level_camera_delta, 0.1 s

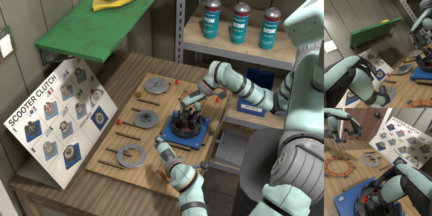R 94 939 946, -4 95 -32, -100 -6 -5, 9, tips 13 23 105, 13 55 105, 5 35 60. L 0 928 793, -15 76 63, 55 60 -59, 19, tips 14 -18 90, 14 -62 91, 5 -37 63. Base. Camera 1043, 0 68 73, 100 0 0

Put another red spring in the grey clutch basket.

R497478524501500500505t500497500i500503500m500501501 L500500500500500500501t500501500i500500500m499500500 B500500500
